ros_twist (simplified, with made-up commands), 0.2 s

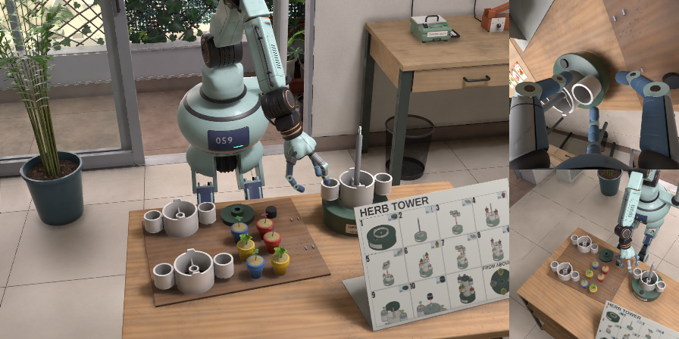R 529 192 163, 21 38 -90, -77 -50 -39, 74, tips 0 -45 147, 39 22 147, -39 23 146. Base. Camera 2030 -200 1142, -85 12 -52, 16 99 -2

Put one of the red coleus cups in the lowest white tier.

twist: {linear: {x: 0.061, y: -0.210, z: -0.060}, angular: {x: -0.44, y: 0.02, z: 0.57}}
gripper: {position: 0.073}
thumb: {thumb_x: 0.000, thumb_y: 0.000, thumb_z: 0.000}
index: {index_x: 0.000, index_y: 0.000, index_z: 0.000}
middle: {middle_x: 0.000, middle_y: 0.000, middle_z: 0.000}
cmd_vel: {linear: {x: 0.000, y: 0.000}, angular: {z: 0.00}}
